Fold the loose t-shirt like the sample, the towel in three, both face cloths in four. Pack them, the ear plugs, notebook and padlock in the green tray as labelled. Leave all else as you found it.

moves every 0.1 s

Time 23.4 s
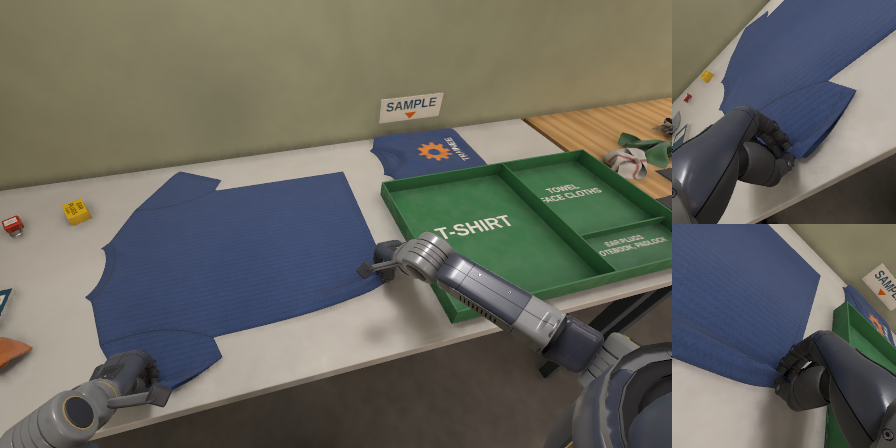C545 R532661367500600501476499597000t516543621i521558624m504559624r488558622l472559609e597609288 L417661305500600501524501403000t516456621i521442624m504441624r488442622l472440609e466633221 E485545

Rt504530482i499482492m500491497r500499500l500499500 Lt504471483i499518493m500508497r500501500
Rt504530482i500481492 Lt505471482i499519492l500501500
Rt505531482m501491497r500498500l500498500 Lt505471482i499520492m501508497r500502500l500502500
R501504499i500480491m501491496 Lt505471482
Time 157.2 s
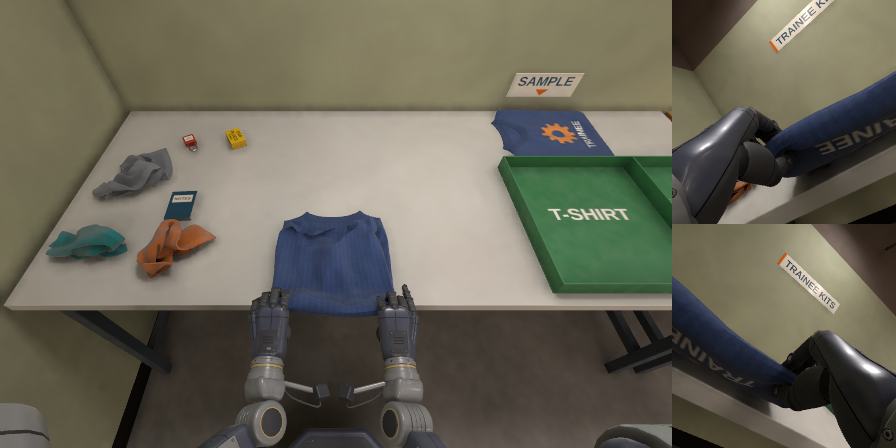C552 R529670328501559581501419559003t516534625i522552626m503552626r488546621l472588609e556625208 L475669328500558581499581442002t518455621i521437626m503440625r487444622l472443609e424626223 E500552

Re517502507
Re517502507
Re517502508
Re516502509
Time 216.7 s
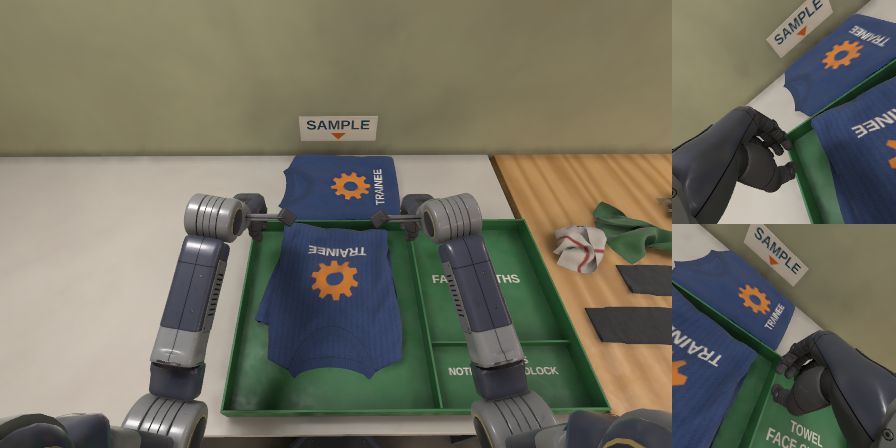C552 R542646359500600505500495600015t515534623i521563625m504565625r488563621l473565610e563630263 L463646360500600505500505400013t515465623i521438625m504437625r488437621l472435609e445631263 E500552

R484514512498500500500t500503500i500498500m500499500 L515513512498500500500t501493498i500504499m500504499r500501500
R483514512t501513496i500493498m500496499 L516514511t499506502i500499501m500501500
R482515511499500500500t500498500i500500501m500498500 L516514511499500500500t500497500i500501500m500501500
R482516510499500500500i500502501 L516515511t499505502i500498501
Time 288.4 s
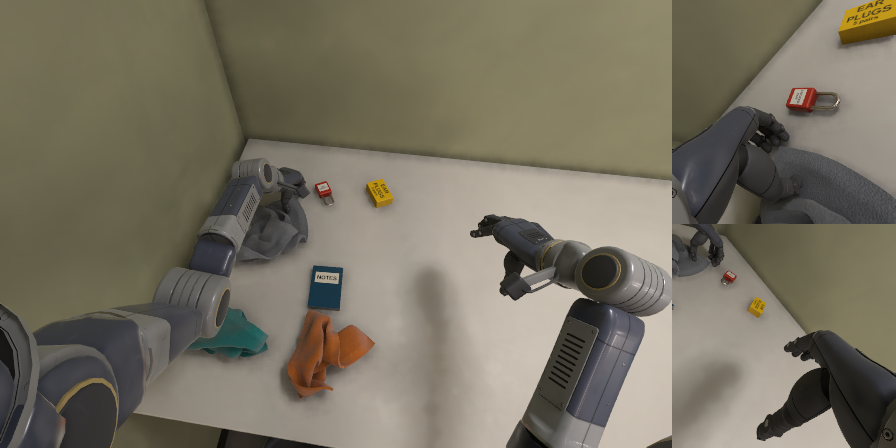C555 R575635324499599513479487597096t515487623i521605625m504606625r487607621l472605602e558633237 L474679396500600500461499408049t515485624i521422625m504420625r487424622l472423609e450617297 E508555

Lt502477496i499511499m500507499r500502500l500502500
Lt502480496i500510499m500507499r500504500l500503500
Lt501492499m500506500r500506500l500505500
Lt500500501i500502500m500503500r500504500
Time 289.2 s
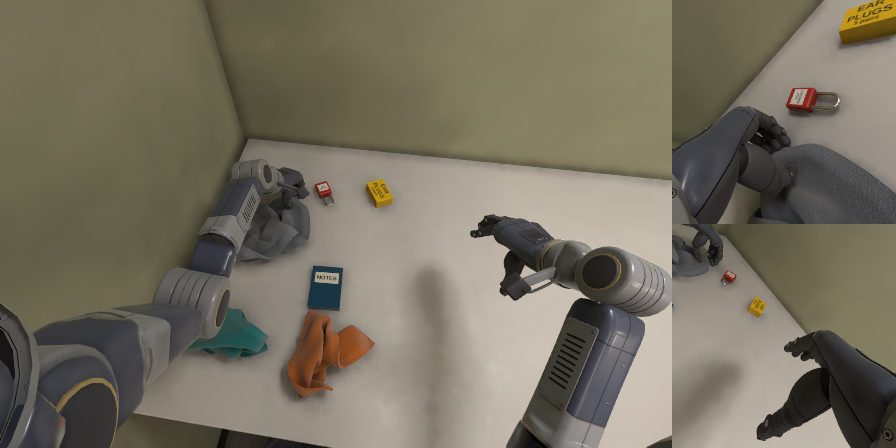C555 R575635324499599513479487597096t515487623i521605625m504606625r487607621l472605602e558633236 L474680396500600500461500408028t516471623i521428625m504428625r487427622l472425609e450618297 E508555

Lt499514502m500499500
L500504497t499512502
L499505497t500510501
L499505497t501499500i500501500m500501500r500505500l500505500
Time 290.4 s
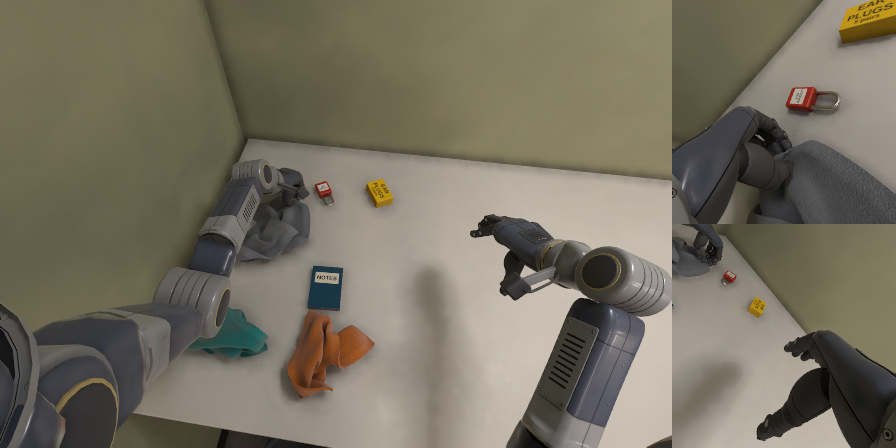C555 R575635324499599513479487597096t515487623i521605625m504606625r487607621l472605602e558633236 L474680396500600500461500408008t516459621i521437624m504435624r487436622l472434609e450617297 E508555

L500503497t500500501m500502500l500503500
Lt500503501i500501500m500502500r500503500l500503500
Lt500504501r500503500
Lt500506502l500502500
Lt500506503i500499501m500500501
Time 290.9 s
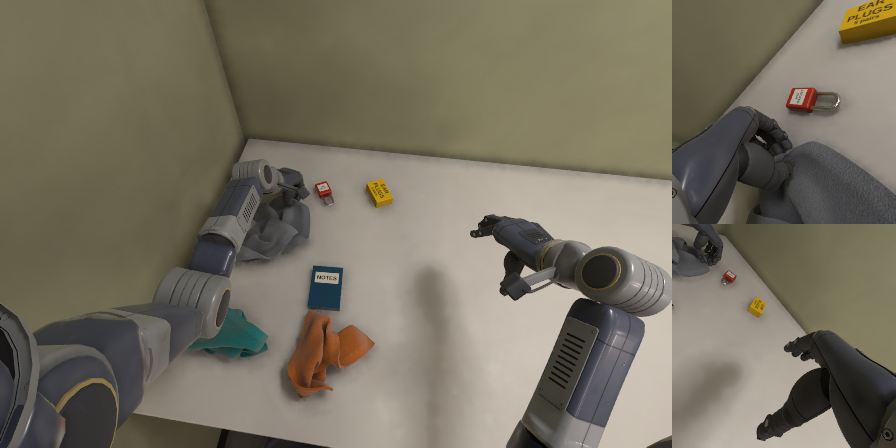C555 R575635324499599513479487597096t515487623i521605625m504606625r487607621l472605602e558633236 L474680396500600501461500408009t515461622i521437625m504437624r487440622l472439609e450618297 E508555

Lt500507503
L499504497r500501500
Lt500505502i500501500m500501500r500502500l500501500
hold
Lt500505502l500501500
Lm500501500r500501500l500501500
Ll500501500
Li500501500
Lr500501500l500501500
Lm500501500
hold
Li500501500
hold
hold
Lr500501500
Ll500501500
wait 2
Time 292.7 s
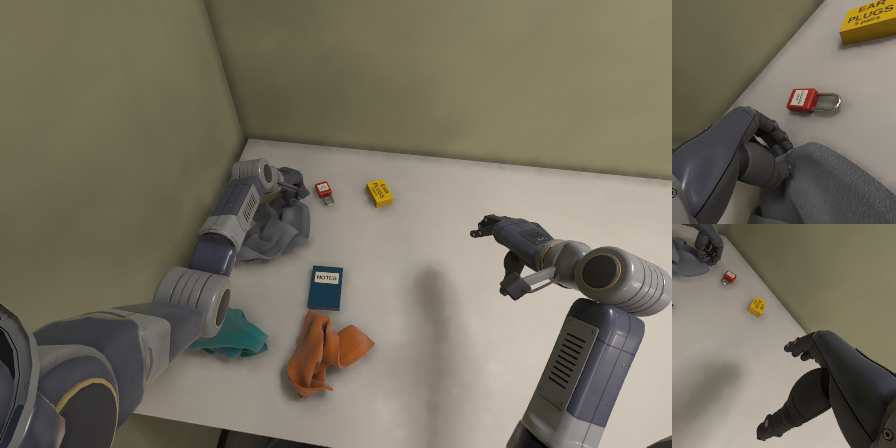C555 R575635324499599513479487597096t515487623i521605625m504606625r487607621l472605602e558633237 L474680396500600501461501408009t515462623i521438626m504439625r487444622l472442609e450617297 E508555

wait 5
Lt500501500i500503499m500502499
Lt501492498i500507498m500504499
L499504496t502483493i499512496m500506498
L499503497t503479490i499514495m500507497
Lt503480491r500501500
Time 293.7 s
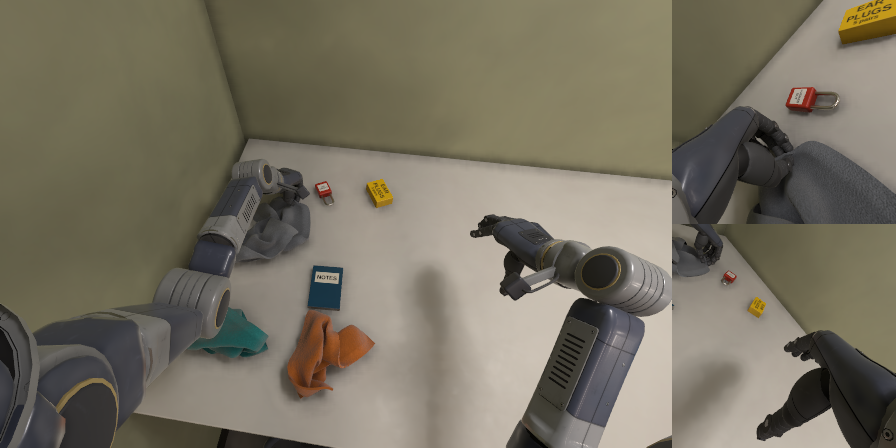C555 R575635324499599513479487597096t515487623i521605625m504606625r487607621l472605602e558633237 L474680396500600500461500408001t515458622i521442624m504441625r487444622l472442609e450618297 E508555

hold
Lm500507497l500501500
Lt503480491i500513496
Lr500501499
Li499513495r500502499l500501500
L500502498m501508498
Li499513495l500501500
Lt503479490
Li499514495m501508497r500502500l500501500
hold
Lt503478490
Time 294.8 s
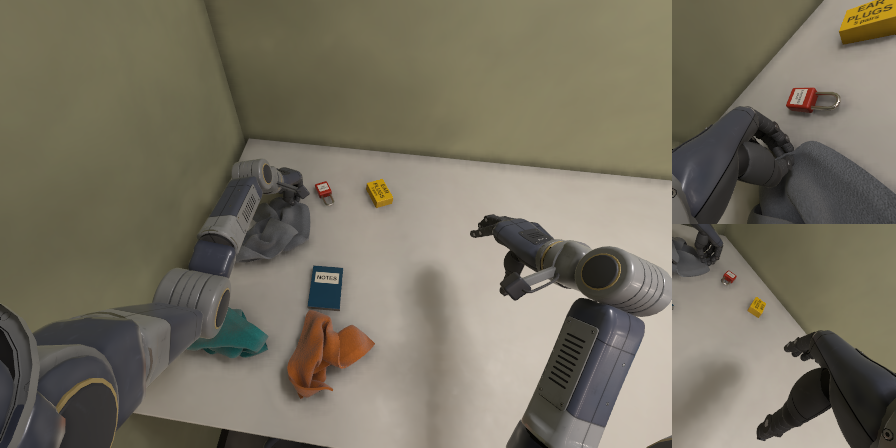C555 R575635324499599513479487597096t515487623i521605625m504606625r487607621l472605602e558633236 L474680396500600500461500408000t515458622i521442625m504443625r487447622l472445609e450618297 E508555

L500499499500500500500
L500498498l500501500
L499498497i499515494
L499493497
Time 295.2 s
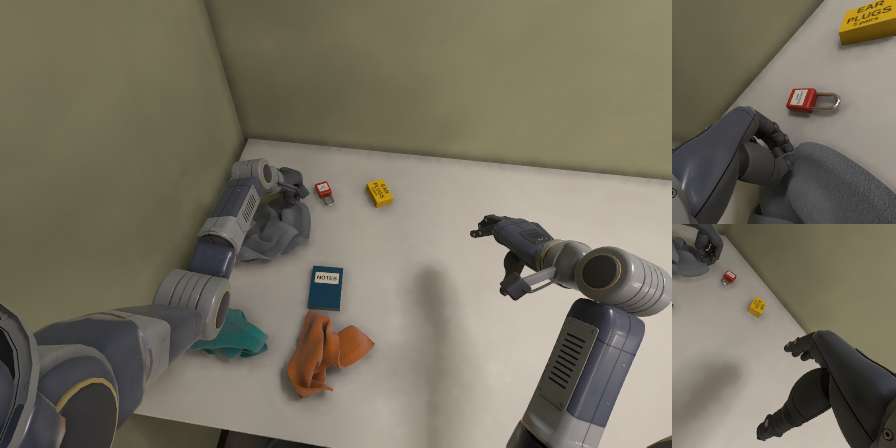C555 R575635324499599513479487597096t515487623i521605625m504606625r487607621l472605602e558633236 L474679395500600500461500408000t515458622i521442625m505443625r487447622l472446609e450618296 E508555

L499487496
L499484496
L499484496
L498484496
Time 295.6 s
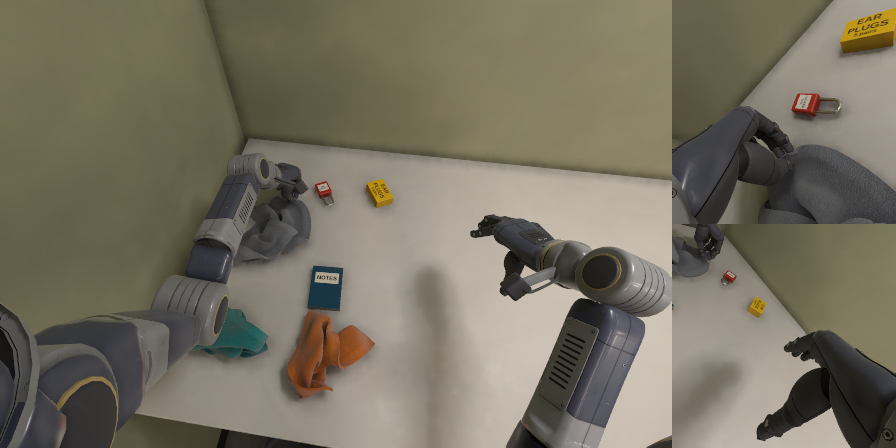C555 R575635324499599513479487597096t515487623i521605625m504606625r487607621l472605602e558633236 L474673394500600500461500408000t515458622i521442625m505443625r487447622l472446609e449619294 E508555

L498485496
L499485495
L499485495
L499485495
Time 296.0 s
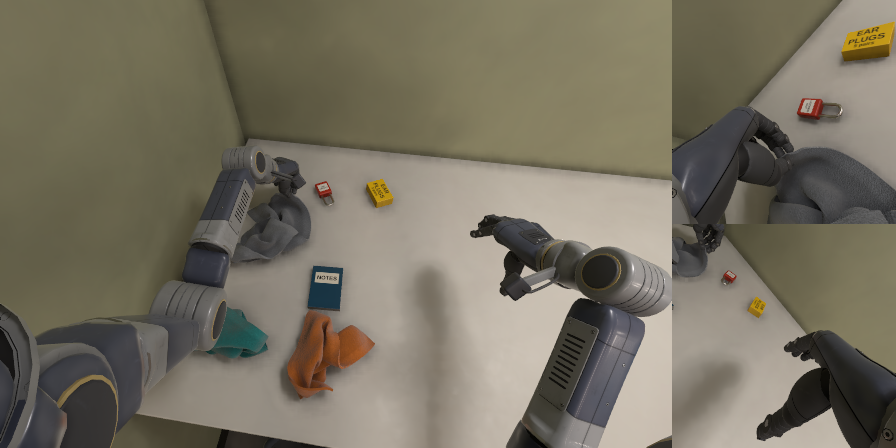C555 R575635324499599513479487597096t515487623i521605625m504606625r487607621l472605602e558633236 L473667392500600500461500408000t515458622i521442625m505443625r487447622l472446609e448620293 E508555

L498484495
L498484495
L498485494
L498486494
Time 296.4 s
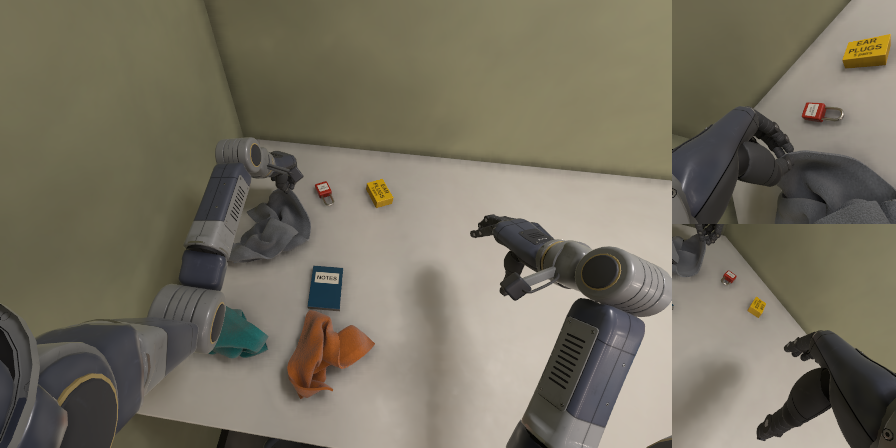C555 R575635324499599513479487597096t515487623i521605625m504606625r487607621l472605602e558633236 L473660391500600500461500408000t515458622i521442625m505443625r487447622l472446609e448621292 E508555

L499485494
L499485494
L498485493
L498487494
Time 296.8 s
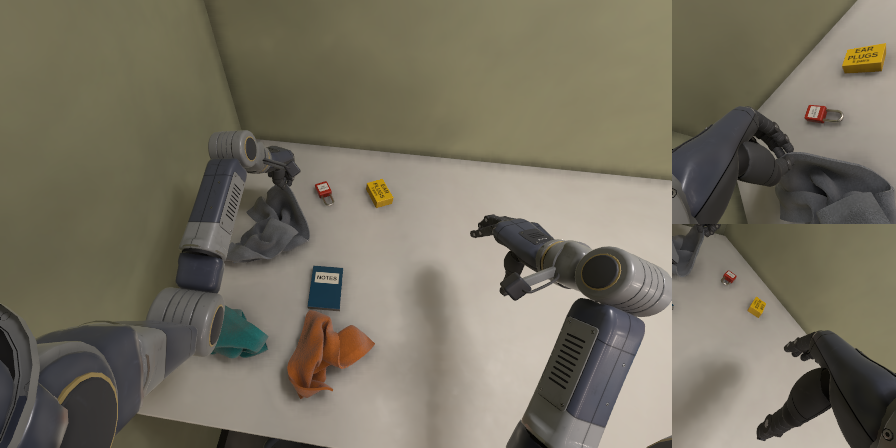C555 R575635324499599513479487597096t515487623i521605625m504606625r487607621l472605602e558633236 L472654388500600500461500408000t515458622i521442625m505443625r487447622l472446609e447621291 E508555

L499490495
L499494497
hold
hold
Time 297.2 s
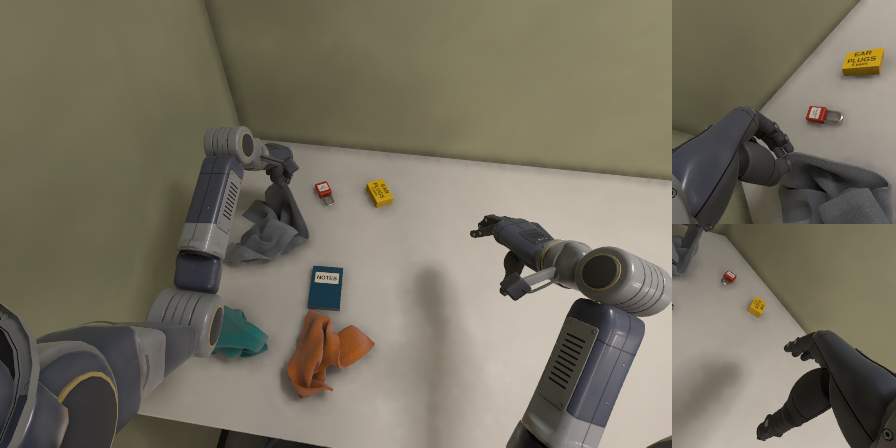C555 R575635324499599513479487597096t515487623i521605625m504606625r487607621l472605602e558633236 L471651387500600500461500408000t515458622i521442625m505443625r487447622l472446609e447622291 E508555

L500499499
hold
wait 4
L498493496
L495485493502499499500
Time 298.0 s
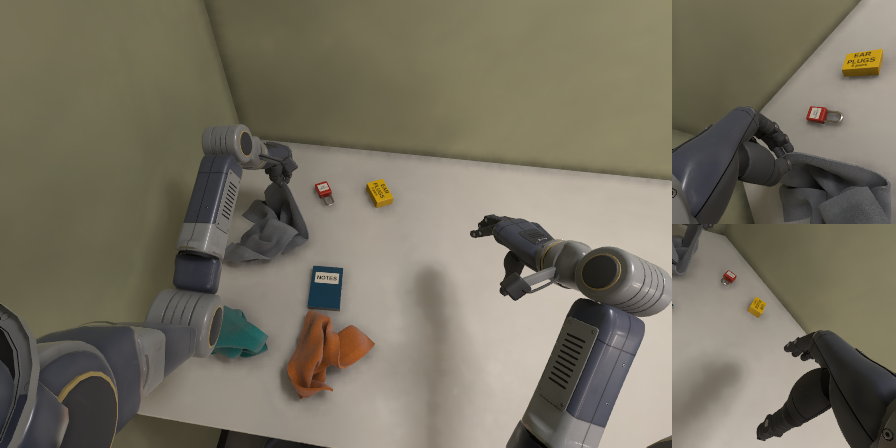C555 R575635324499599513479487597096t515487623i521605625m504606625r487607621l472605602e558633236 L471649386500600501461501408000t515458622i521442625m505443625r487447622l472446609e447622290 E508555

L492477491503499499500
L491471489503500499500
L492468488504500498500
L492468489504500498500
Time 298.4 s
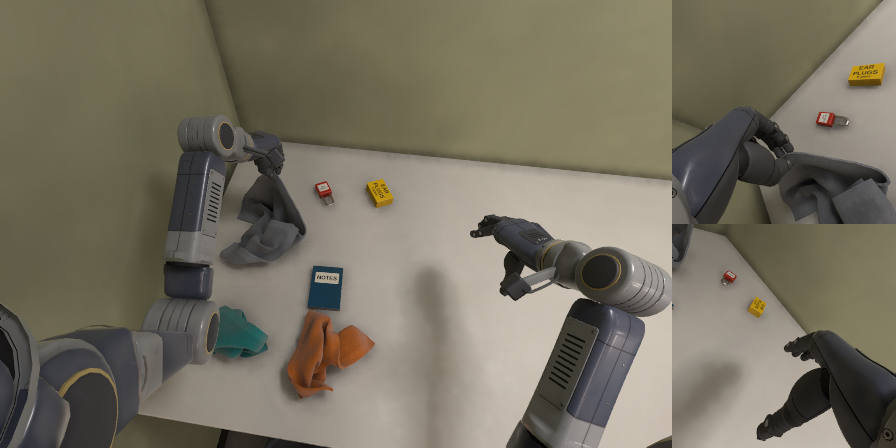C555 R575635324499599513479487597096t515487623i521605625m504606625r487607621l472605602e558633236 L467636382503600507462507408000t515458622i521442625m505443625r487447622l472446609e446623288 E508555

L492468490503500498500m500508496
L493468490503500499500
L495468490503500499500
L497467491504500498500
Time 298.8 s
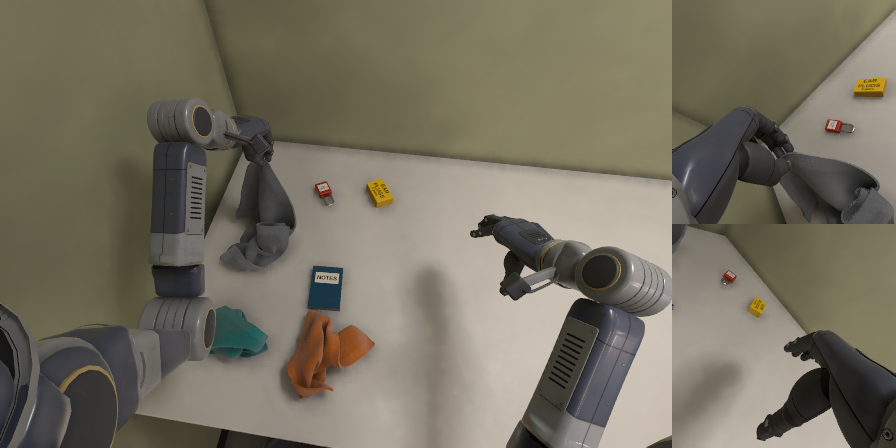C555 R575635324499599513479487597096t515487623i521605625m504606625r487607621l472605602e558633236 L465622378505599512462513408000t515457622i521442625m504443625r487447622l472446609e445622289 E508555

L498467492504500498500
L499467492504500498500
L499467492504500498500
L499467493505500498500
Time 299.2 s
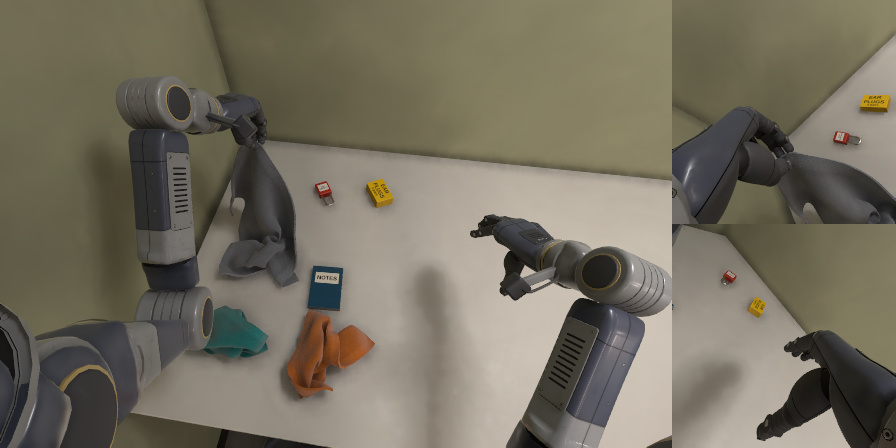C555 R575635324499599513479487597096t515487623i521605625m504606625r487607621l472605602e558633236 L464608376508598519463520409000t515457622i521442625m504443625r487447622l472446609e444620292 E508555

L499467493505501498500
L499466493504501498500t503478490r501501500
L499466494504500498500
L499467495504500499500
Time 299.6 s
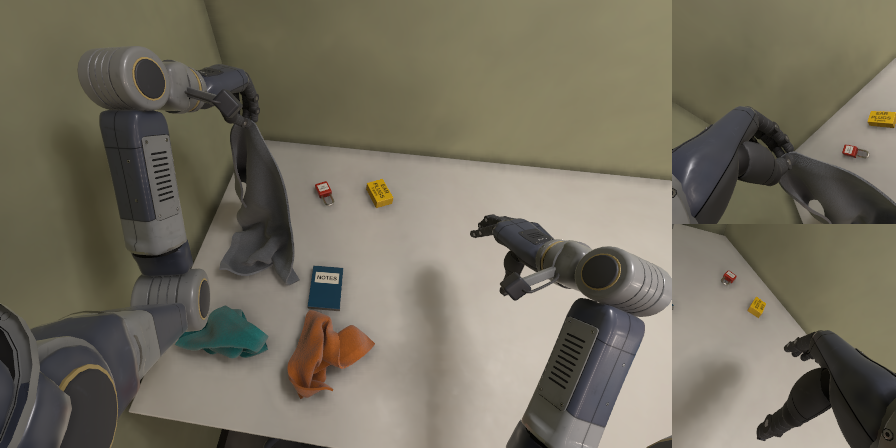C555 R575635324499599513479487597096t515487623i521605625m504606625r487607621l472605602e558633236 L464593374511596525463527411000t515457622i521442625m504443625r488447622l472446609e443617297 E508555

L499473496504500499500r500501500
L500481497
L500490498501500499500
hold
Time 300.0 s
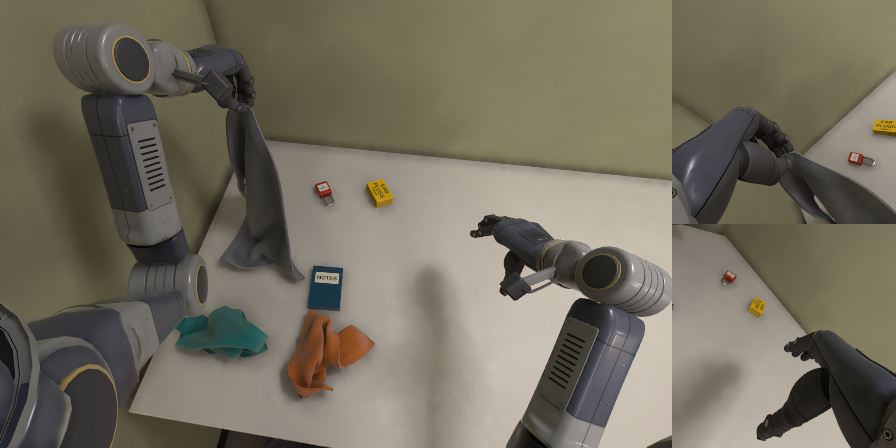C555 R575635324499599513479487597096t515487623i521605625m504606625r487607621l472605602e558633236 L464586373512595528463531412000t515457622i521442625m504443625r487448622l472446609e442613301 E508555

hold
hold
L500499499
R500497499 L500496499
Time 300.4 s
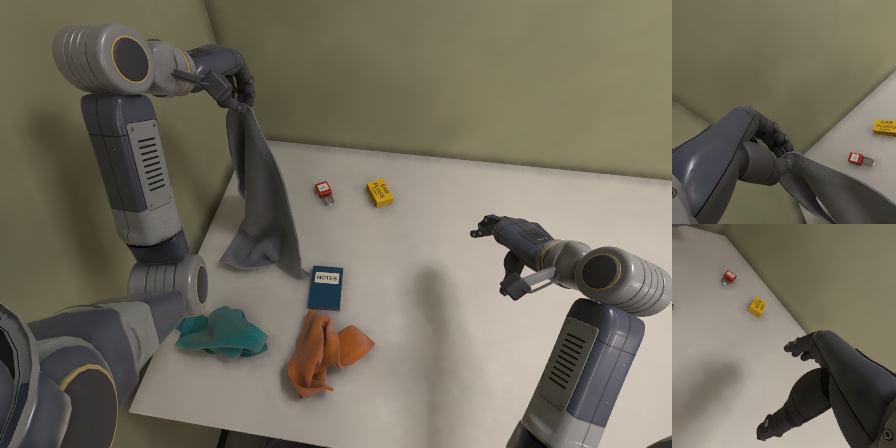C555 R575635324499599513479487597096t515487623i521605625m504606625r487607621l472605602e558633236 L464586373512595528463531412000t515457622i521442625m504443625r487448622l472446609e442613301 E508555

R500492499e501492501 L500491498e497492500
R500485499e500484500 L500485498e497485498
R500479499e501479501 L500479498e499480499
R500475498e503479503 L500475498e500477503
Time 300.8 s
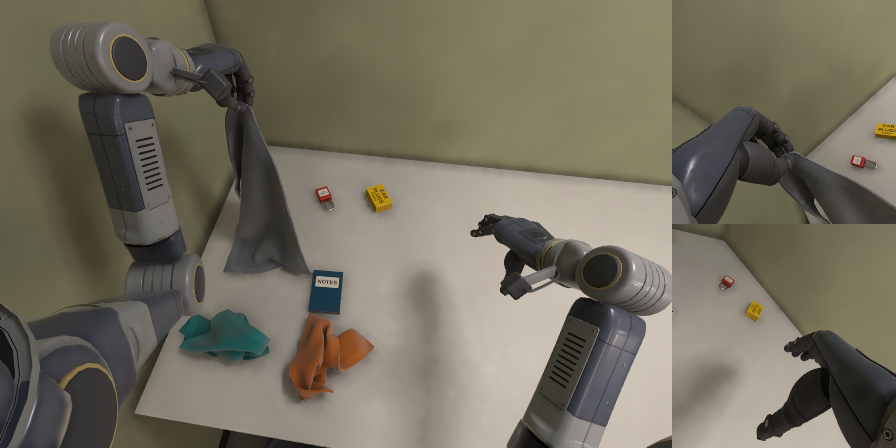C555 R575634324499599513479487597096t515487623i521605625m504606625r487607621l472605602e559634237 L464586373512595528463531412000t515457622i521442625m504443625r487448622l472446609e441614301 E508555

R500474499e504480504 L500473499e500476504
R500477499e502480503 L501477499e500478502
R500481499e500480500 L501481499e501481499
R500481499e500480500 L500481499e501481499
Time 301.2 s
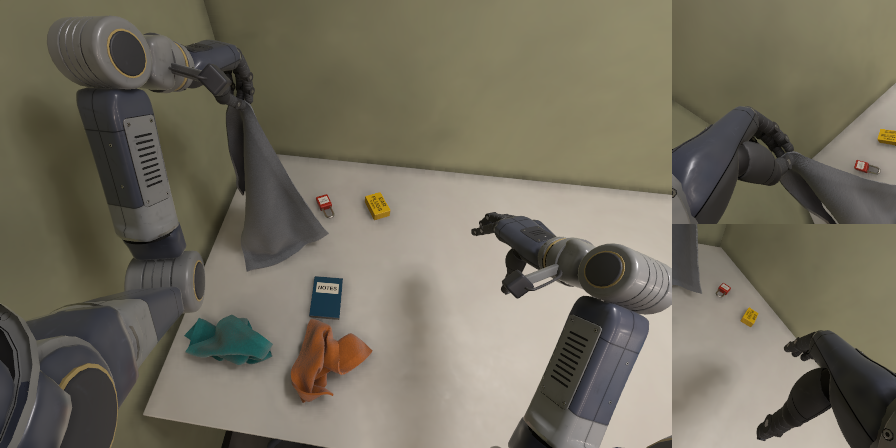C555 R575634324499599513479487597096t515487623i521605625m504606625r487607621l472605602e559634237 L464585373512595528463531412000t515457622i521442625m504443625r487448622l472446609e441613302 E508555

R500480499e501480501 L500479499e500480500
R500480499e501480501 L500479498e500480500
R500480499e500480501 L500480498e500480499
R500479499e501480501 L500479499e500480500
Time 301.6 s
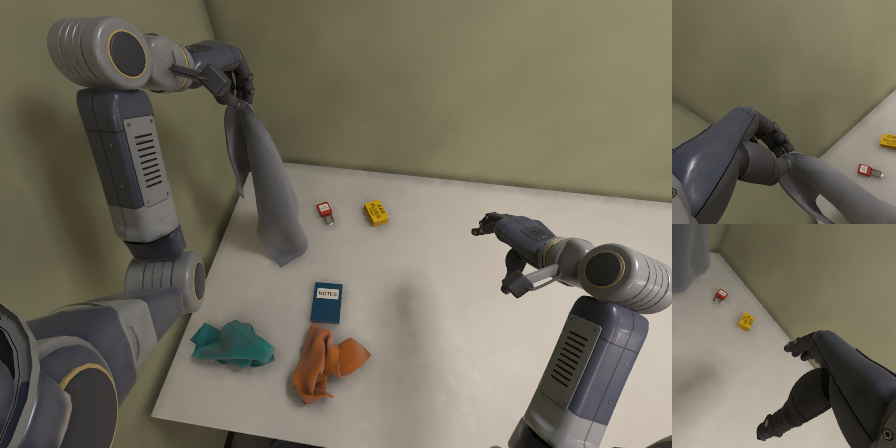C555 R575634324499599513479487597096t515487623i521605625m504606625r487607621l472605602e559634237 L464585373512595528463531412000t515457622i521442625m504443625r487448622l472446609e441613302 E508555

R500479498e501480501 L500479499e500480500
R500479498e501480501 L500479499e500480500
R500481499e500480500 L500480498e500480499
R500483499e499480499 L500482498e501482498
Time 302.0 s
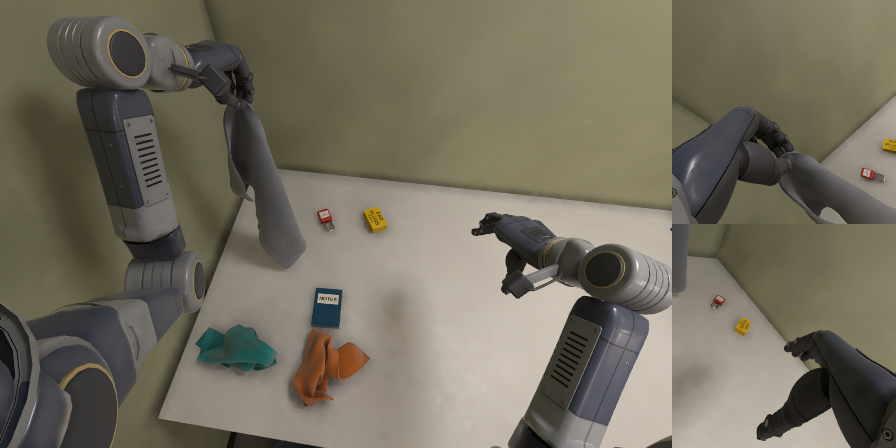C555 R575634324499599513479487597096t515487623i521605625m504606625r487607621l472605602e559634237 L464585373512595528463531412000t515457622i521442625m504443625r487448622l472446609e441613302 E508555

R500487499e497481497 L500486499e501485495
R500493499e498489498 L500493499
hold
hold
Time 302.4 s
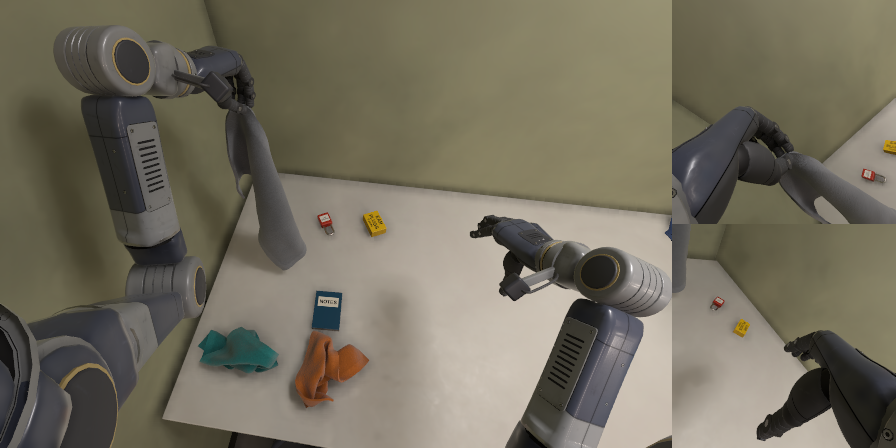C555 R575636324499599513479487597096t515487623i521605625m504606625r487607621l472605602e558633236 L464587373512595528463531412000t515457622i521442625m504443625r487448622l472446609e442613301 E508555

hold
hold
L500498498
R500499498 E502498
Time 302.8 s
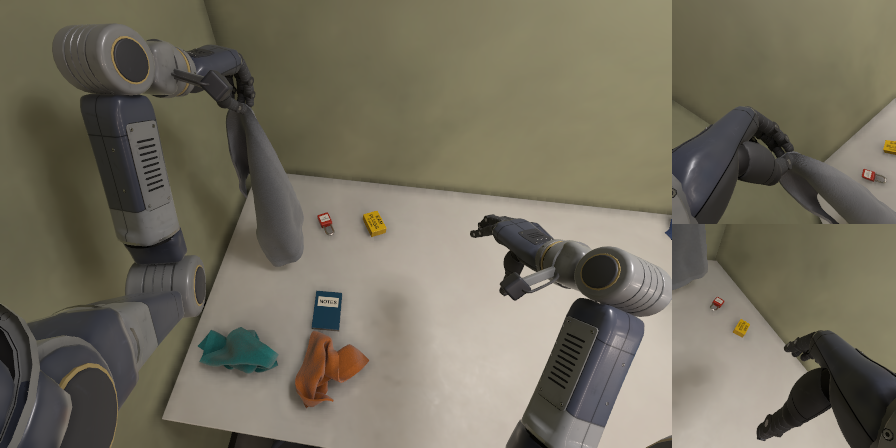C555 R575635324499599513479487597096t515487623i521605625m504606625r487607621l472605602e558633236 L464587373512595528463531412000t515457622i521442625m504443625r487448622l472446609e441613301 E508555

E509484
E521462
E528447
E526452
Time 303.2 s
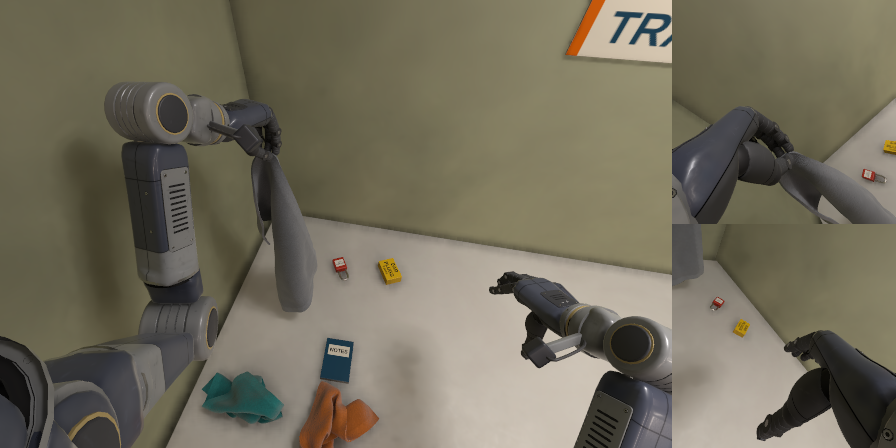C546 R583638315500599513487487598096t515487623i521605625m504606625r487607621l472605602e558636229 L476589374514595527456531416000t515457622i521442625m504443625r487448622l472446609e447616304 E513546

hold
hold
hold
hold
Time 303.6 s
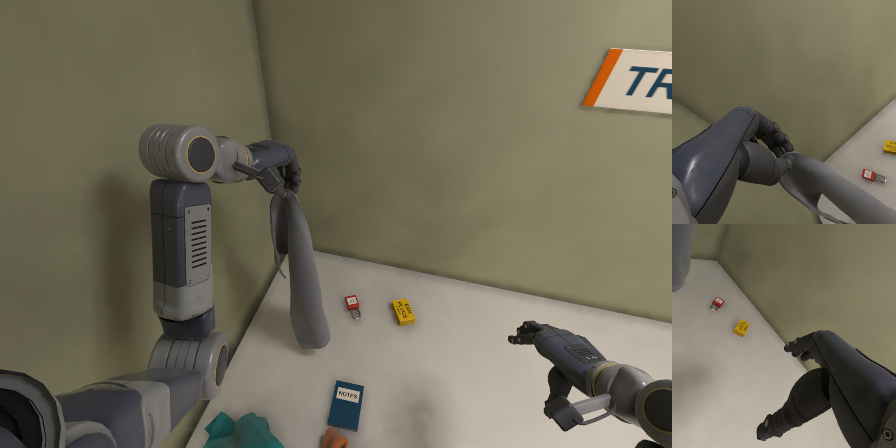C542 R586640311500599513491487599096t515487623i521605625m504606625r487607621l472605602e558637226 L482591374516595526453531417000t515457622i521442625m504443625r487448622l472446609e450617305 E515542

hold
hold
hold
hold
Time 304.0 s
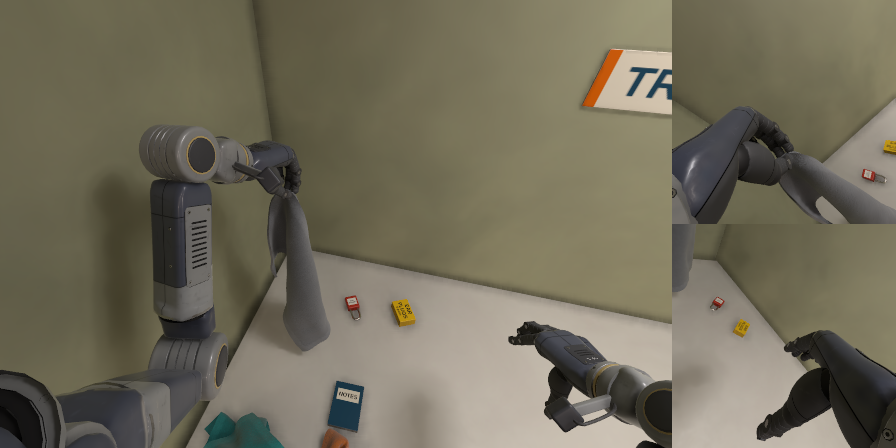C542 R586640311500599513491487599096t515487623i521605625m504606625r487607621l472605602e558637226 L482591374516595526453531417000t515457622i521442625m504443625r487448622l472446609e450617305 E515542

hold
hold
hold
hold
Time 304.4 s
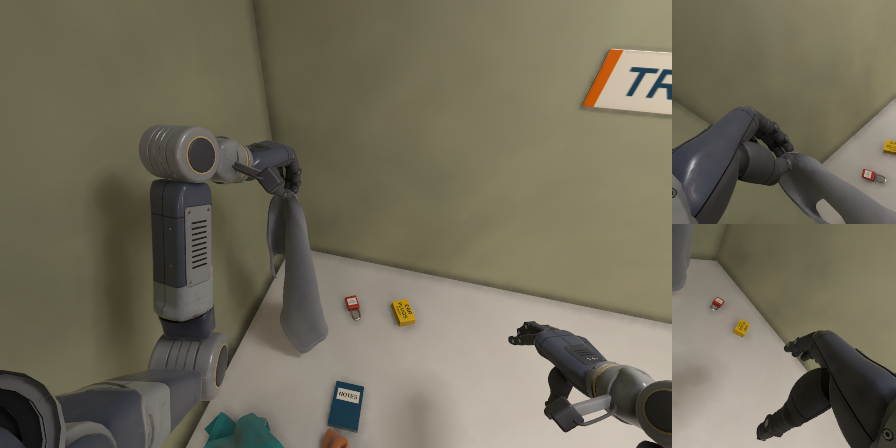C542 R586640311500599513491487599096t515487623i521605625m504606625r487607621l472605602e558637226 L482591374516595526453531417000t515457622i521442625m504443625r487448622l472446609e450617305 E515542

hold
hold
hold
hold
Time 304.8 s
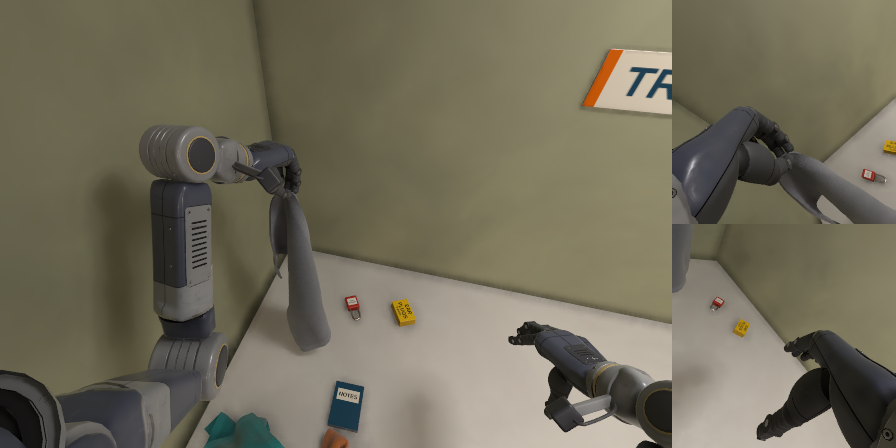C542 R586640311500599513491487599096t515487623i521605625m504606625r487607621l472605602e558637226 L482591374516595526453531417000t515457622i521442625m504443625r487448622l472446609e450617305 E515542

R501502492503500500500t500502501i500499500m500498500r500498500l500499501 L503495497502499500500
R503505485506499501500t500506502i500496501m500495500r500495500l500497502 L507491495503499499500
R505507477509498502500i500496500m500495500r500495500 L511486492504498498500
R507510471511498502500t500505501i500499499m500495500r500495500l501495503 L514482490505498497500
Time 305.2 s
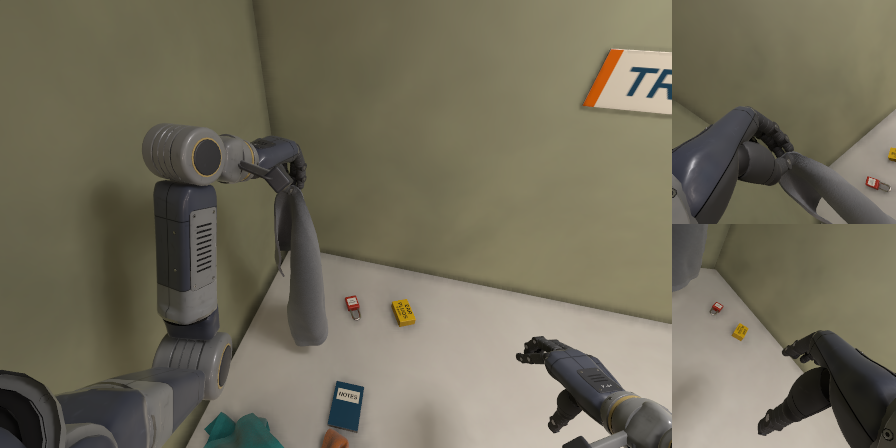C542 R587642304498597523489477597092t515493624i521597627m504602625r487602621l472602604e550637221 L485586372517593531455536418000t515457622i521441625m504443625r487448622l472446609e452617305 E515542

R508512468513498502500t500504500i500502499m500495500r500495500l501497502 L515481489505498497500
R507512469513498502500t500507499i500499498m500495500r500495500l500494503 L515481491505498498500
R507512470512497502500t500504499i500497498m500495500r500495500l500496502 L516482491505498498500
R507512471511497502500t500504500i500508498m500495500r500494500l500496502 L515483492505498497500
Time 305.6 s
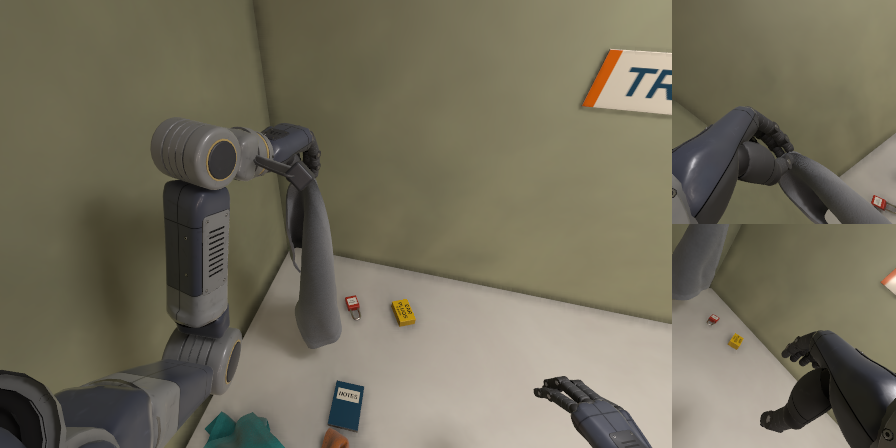C542 R591647292494591542487458590080t515499624i521593626m504595625r487595621l472595607e535633217 L492578369519590539459543420000t515457622i521441625m504443625r487447622l472446609e455616307 E515542

R506510476510498502500t500505500m500495500r500494500l500496502 L512486493504498498500
R504507483507499501500t500503500i500505499m500500501 L508489494503498499500
R502503490503499501500t500509501i500489501m500499500 L504494496502499499500
Rt500501500i500496500m500497500r500499500
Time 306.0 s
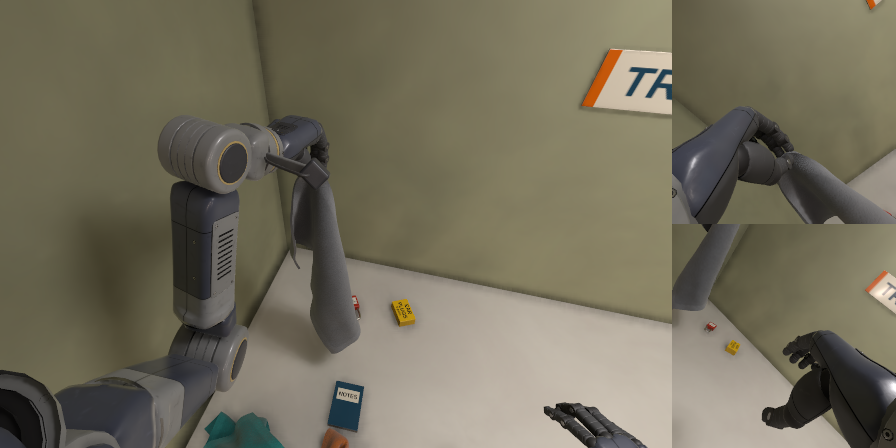C542 R592650286492586550486450585073t515506625i521596626m504593625r487590621l472592608e531632218 L495575367520588543462547421000t515457622i521441626m504443625r487447622l472446609e457615308 E515542

R500499499500500500500i500496500
Ri500497500 L499499499
R499500499t500499500i500496500
Ri500496500 B500499500
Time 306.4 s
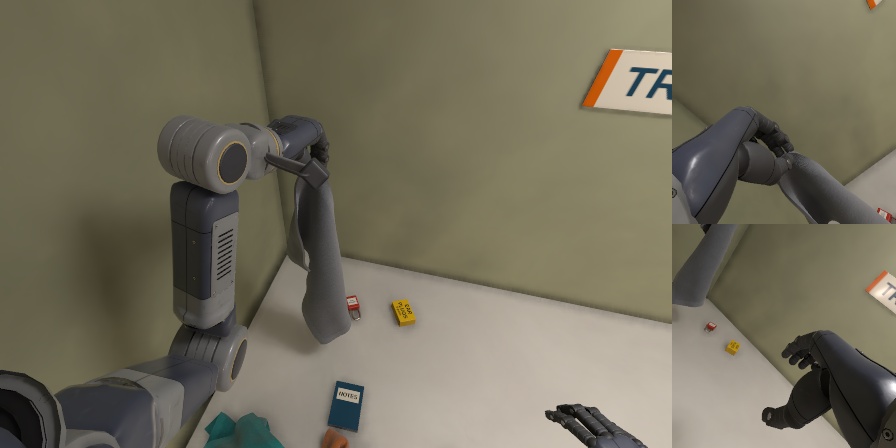C542 R592650286492587549487450586072t515504624i521592626m504590625r487590621l472592608e532632218 L495575367520588543462547421000t515457622i521441626m504443625r487447622l472446609e457615308 E515542

Ri500497500 B500494500
Rt500511500i500497500m500497500 B500485500
Rt500501500m500499500 B500476499
Rt500498500 B500467499
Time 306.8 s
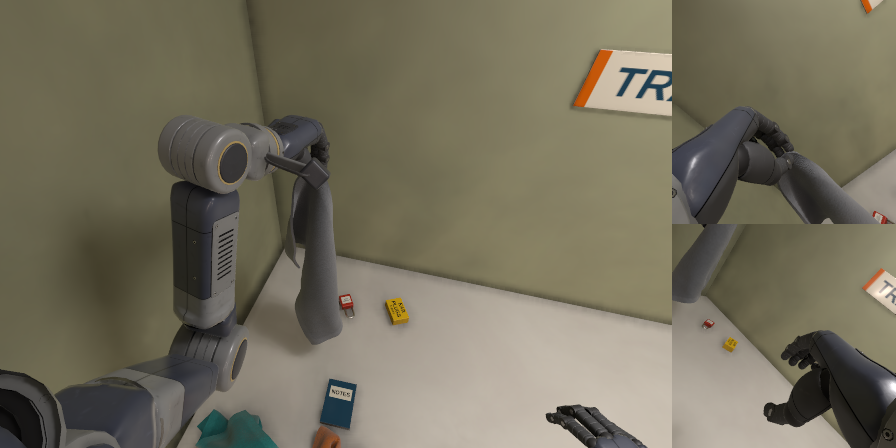C542 R593649286493587549486450586065t515508625i521589626m504588625r487590621l472592608e532632218 L496575367521588542462547421000t515457622i521441626m504443625r487447622l472446609e458615308 E515542

Rm500501500 B500460499
Rm500501500 B499453499
B499448498
B500443498
